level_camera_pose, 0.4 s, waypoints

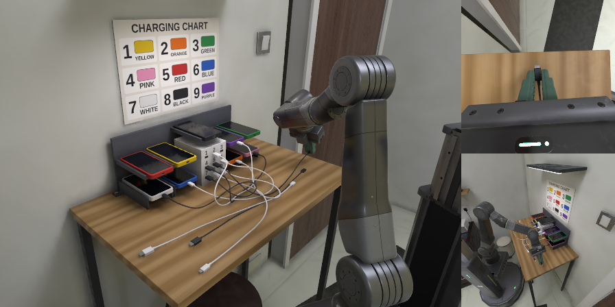R 300 479 1119, 32 86 39, 78 0 -63, 11. Camera 1384, 1 41 91, 100 -2 0
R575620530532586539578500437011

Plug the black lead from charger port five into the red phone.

R560605504512587549597500477000
